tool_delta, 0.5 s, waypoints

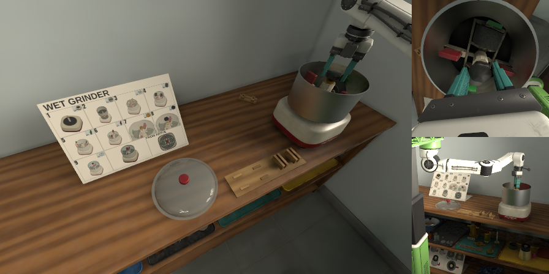R 467 328 589, 0 100 0, 81 0 -59, 54. Base. Camera 1401, 0 75 66, 100 0 0

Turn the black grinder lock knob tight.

R500500500500500499460 B500500500
